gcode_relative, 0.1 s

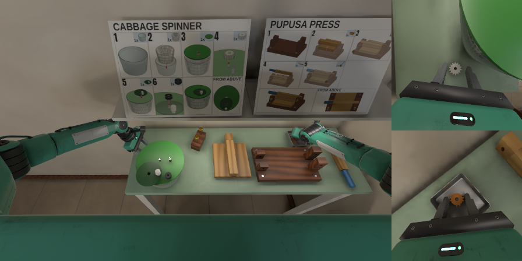R 662 -571 880, 45 -22 -86, -46 -89 -1, 40. L 574 255 901, -8 -43 -90, -98 18 1, 46. Base. Head 0 54. Camera 129 -1 1703, 58 0 -82, 0 -100 0

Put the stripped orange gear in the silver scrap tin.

T1 G91 G1 X-0.8 Y0.8 Z6.2
T2 G91 G1 X0.5 Y0.3 Z-3.5
